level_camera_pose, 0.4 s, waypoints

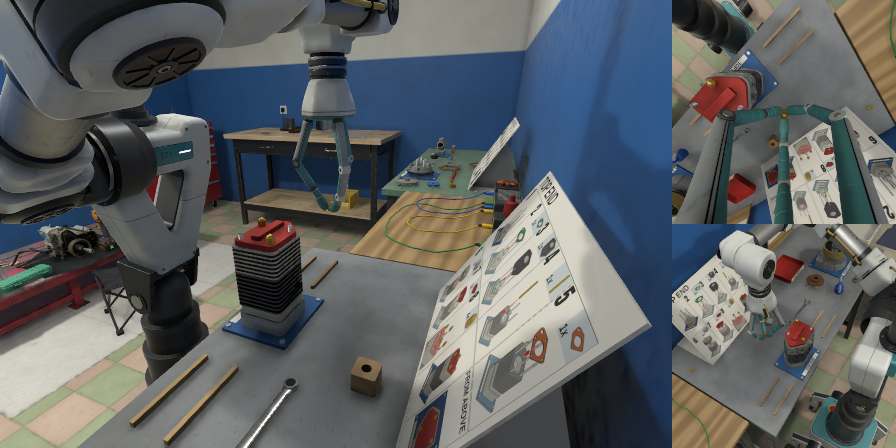R -12 184 571, 0 100 0, 100 0 -9, 9, tips 0 -10 199, 9 6 199, -10 6 199. Camera 392, -1 36 93, 100 2 0
R497546393500600500600500491009t500500500i500500500m500500500

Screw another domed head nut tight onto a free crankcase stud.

R482544386499600499584501554000t500507498i490495497m509495496
